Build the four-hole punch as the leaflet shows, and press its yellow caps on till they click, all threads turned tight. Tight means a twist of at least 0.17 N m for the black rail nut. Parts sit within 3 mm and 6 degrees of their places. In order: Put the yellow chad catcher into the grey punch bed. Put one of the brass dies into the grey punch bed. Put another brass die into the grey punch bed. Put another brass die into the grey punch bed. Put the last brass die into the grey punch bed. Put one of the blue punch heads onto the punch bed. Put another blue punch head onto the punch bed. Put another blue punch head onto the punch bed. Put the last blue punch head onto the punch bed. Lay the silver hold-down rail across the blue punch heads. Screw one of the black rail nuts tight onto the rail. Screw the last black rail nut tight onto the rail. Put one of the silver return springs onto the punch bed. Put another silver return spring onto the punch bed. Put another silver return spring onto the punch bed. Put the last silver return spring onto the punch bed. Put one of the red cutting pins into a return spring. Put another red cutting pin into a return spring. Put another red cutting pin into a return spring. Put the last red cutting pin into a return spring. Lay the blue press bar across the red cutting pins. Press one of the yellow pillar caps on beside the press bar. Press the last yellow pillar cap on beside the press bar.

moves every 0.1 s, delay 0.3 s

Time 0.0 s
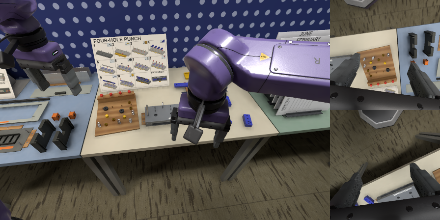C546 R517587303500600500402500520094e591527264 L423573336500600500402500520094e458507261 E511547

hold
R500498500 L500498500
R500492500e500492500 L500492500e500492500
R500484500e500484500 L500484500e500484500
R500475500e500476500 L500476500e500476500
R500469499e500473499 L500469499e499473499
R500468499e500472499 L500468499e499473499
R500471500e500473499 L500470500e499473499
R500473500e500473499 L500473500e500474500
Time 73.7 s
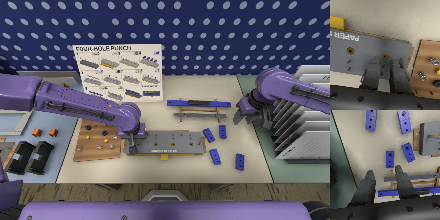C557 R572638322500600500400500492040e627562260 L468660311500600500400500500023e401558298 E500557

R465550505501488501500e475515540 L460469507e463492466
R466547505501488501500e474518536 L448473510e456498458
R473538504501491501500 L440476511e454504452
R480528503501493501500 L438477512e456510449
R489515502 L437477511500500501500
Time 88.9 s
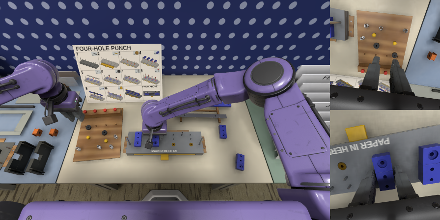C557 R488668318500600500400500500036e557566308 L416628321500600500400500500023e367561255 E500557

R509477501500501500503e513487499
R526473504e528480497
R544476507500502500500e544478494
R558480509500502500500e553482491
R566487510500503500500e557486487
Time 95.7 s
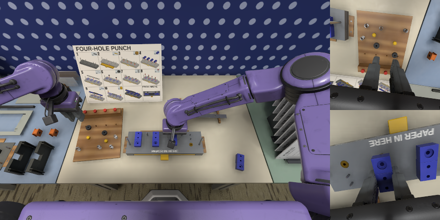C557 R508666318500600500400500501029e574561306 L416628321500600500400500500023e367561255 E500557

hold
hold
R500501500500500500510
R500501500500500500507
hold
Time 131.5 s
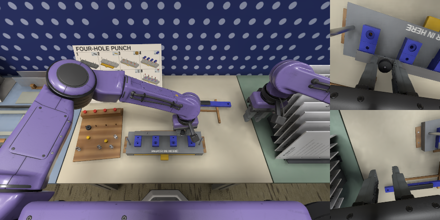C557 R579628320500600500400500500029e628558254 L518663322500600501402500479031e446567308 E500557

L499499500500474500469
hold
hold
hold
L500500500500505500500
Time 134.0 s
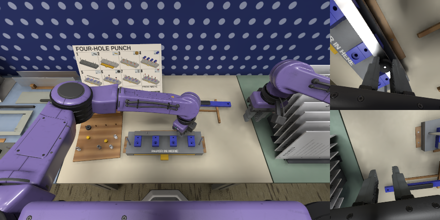C557 R579628321500600500400500500029e628558254 L518663322500600500581500559024e438584308 E500557

L500500500500573500500e498513497
L500500500500574500500
L500500500500574500500e498512497
L500500500501570500500e498511497
L500500500501549500500
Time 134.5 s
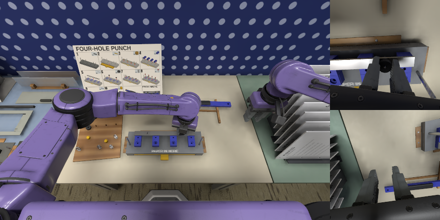C557 R579628320500600500400500500029e628558254 L518663322500600499594500466024e437588307 E500557

L500500500501526500500
hold
hold
hold
L500500500500500500510
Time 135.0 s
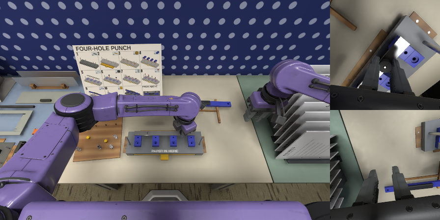C557 R579628320500600500400500500029e628558254 L518663322500600500544500410024e437592306 E500557

L500500500500500500507
hold
hold
L500500500500496500500
L500500500500476500500e502497501
L499500500500452500500e501494502
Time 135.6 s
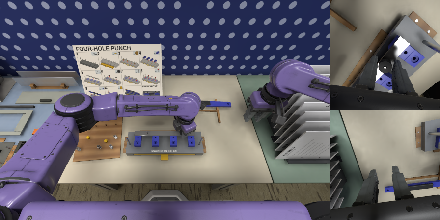C557 R579628320500600500400500500029e628558254 L518663322500600500544500410031e437592306 E500557

L499500500500435500500e500492502
L500499500500428500500
L500499500500427500500e503488503
L500500500500426500500e503488503
L500500500500427500500e502490502
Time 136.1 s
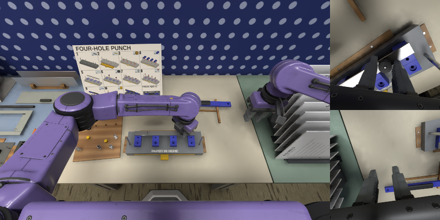C557 R579628320500600500400500500029e628558254 L518663322500600500584500446031e437590307 E500557

L500500500500427500500
L500500500500427500500e503487502
L499500500500426500500
L500500499499426500500e504487502
L500499500500426500500e505485502
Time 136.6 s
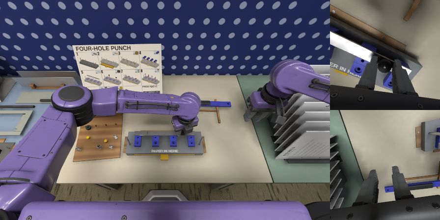C557 R579628320500600500400500500029e628558254 L518663322500600500592500539031e438585308 E500557

L500500500500427500500e504488501
L500499500500427500500
L500499500500427500500e506485501
L500500500500426500500
L500500499500426499500e507486500
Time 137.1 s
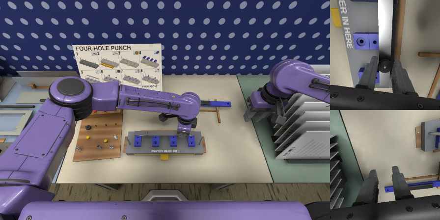C557 R579628320500600500400500500029e628558254 L518663322500600500507500600031e440579308 E500557

L500499500500426499500
L499500500500427499500e506483499
L499500500500427500500e510484499
Re501500499 L500500500500427500500
L500499500500427500500
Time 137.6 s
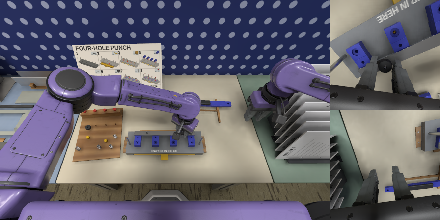C557 R579627321500600500400500500029e628558254 L518663322500600501409500543031e443570309 E500557

L500501499500427499500
L500499500500430499500e512480496
L500499500500450499500
L499499500500474500469
hold
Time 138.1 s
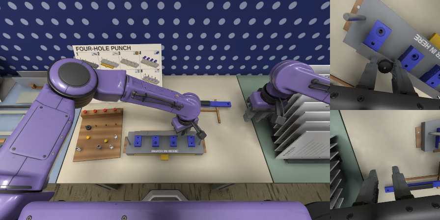C557 R579628320500600500400500500029e628558254 L518663322500600501414500449031e447564308 E500557

hold
hold
L499500500500504500500
L499500500500524500500
L500500500500548500500e490513503
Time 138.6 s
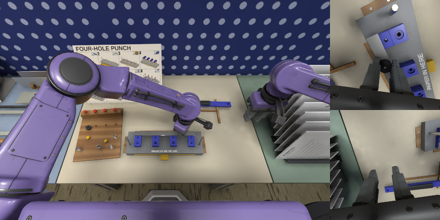C557 R579628320500600500400500500029e628558254 L518663322500600500444500417022e449561307 E500557

L500500500500565500500
L500500500500572500500e487522504
L500500500500573500500
L500500500500573500500e489522503
L500500500500573500500e491520502
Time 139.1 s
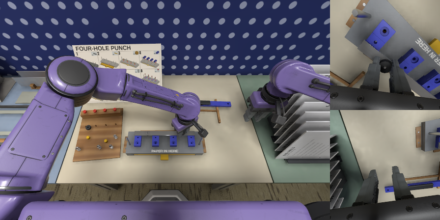C557 R579628320500600500400500500029e628558254 L518663322500600500405500468022e446565308 E500557

L500500500500573500500e492520501
L500500500500574500500e491518500
L500500500500574500500e494518500
L500500500500574500500e493519499
L500500500500573500500
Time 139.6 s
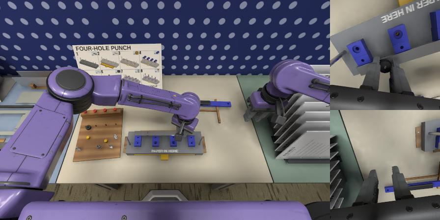C557 R579628320500600500400500500029e628558254 L518663322500600500421500561022e442572309 E500557

L500500500500573500500e496515499
L500500500500573500500e495516498
L500500500500574500500
L500500500500574500500e497515498
L500500500500574500500
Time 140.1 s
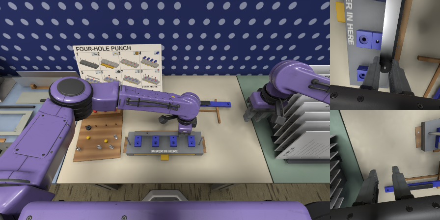C557 R579628320500600500400500500029e628558254 L518663322500600500518500598022e440580308 E500557

L500500500500573500500e498513498
L500500500500573500500e497514497
L500500500500573500500
L500500500500574500500e497512497
L500500500500574500500e498512497
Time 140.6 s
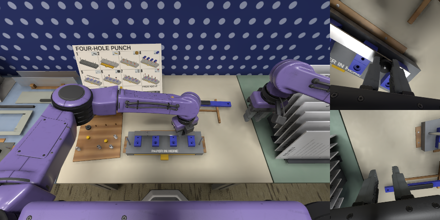C557 R579628320500600500400500500029e628558254 L518663322500600500598500519022e438587307 E500557

L500500500500574500500
L499500500500569500500e498511497
L499500500500549500500
L499500500500526500500
hold
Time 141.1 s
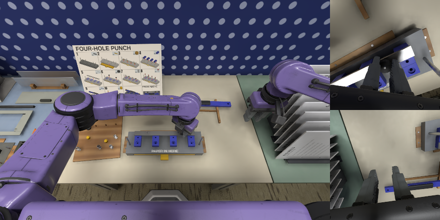C557 R579628320500600500400500500029e628558254 L518663322500600500570500429022e437591306 E500557

hold
hold
L499500500500499500510
L499500500500499500509
hold
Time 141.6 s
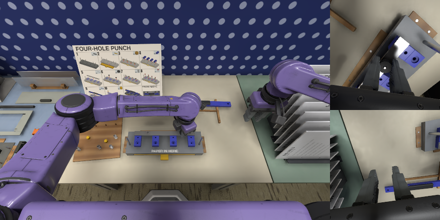C557 R579628321500600500400500500029e628558254 L518663322500600500543500410022e437593306 E500557

hold
L501500499500496500500
L501500499500476500500e500499500
L500500499500453500500
L499500500500435500500e500492502
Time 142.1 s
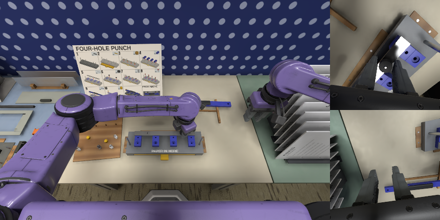C557 R579628320500600500400500500029e628558254 L518663322500600500544500410031e437593306 E500557

L499500500500428500500
L500500500500427500500e502489503
L500500500500427500500e503488503
L500499500500427500500e501490502
L500499500500426500500
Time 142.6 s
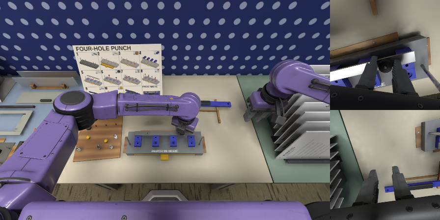C557 R579628320500600500400500500029e628558254 L518663322500600500594500465031e437590307 E500557

L500500500500426500500e502488502
L500500500500426500500
L500500500500427500500e504487502
L500499500500427500500e504486502
L500500500500427500500
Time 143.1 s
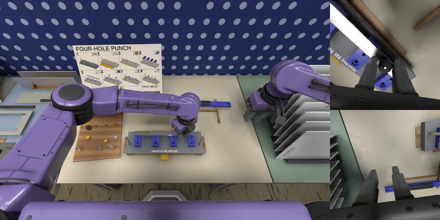C557 R579628320500600500400500500029e628558254 L518663322500600500574500567031e438585308 E500557

L500499500500426500500e504485501
L500500500500426500500
L500500500500427500500e504486500
L500500500500427500500
Re500499499 L500500500500427499500e506485500
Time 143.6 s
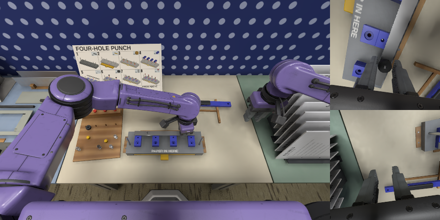C557 R579628320500600500400500500029e628558254 L518663322500600500475500597031e440578309 E500557

L499500500500426500500
L500500499500426499500e508483499
L500499500500427500500
L500499500500427499500e508484498
L500499500500427500500
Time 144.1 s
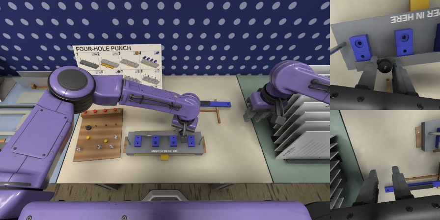C557 R579628320500600500400500500029e628557254 L518663322500600500401500511031e444570308 E500557

L499500500500430499500e511484497
L500500500500451500500
L500500500500474500469
hold
hold
